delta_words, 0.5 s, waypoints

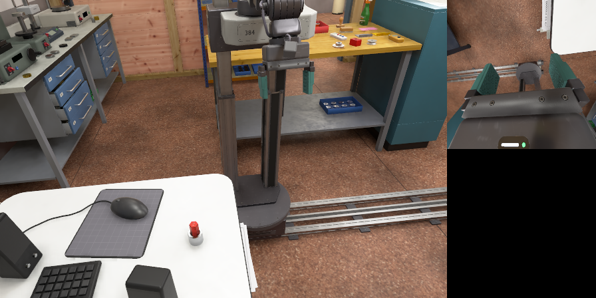R 130 292 645, 3 96 -26, -99 1 -11, 94. Camera 602, -3 57 82, 100 6 0

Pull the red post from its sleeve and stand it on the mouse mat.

R left 175 up 18 near 81 tipnear 15 tipright 1
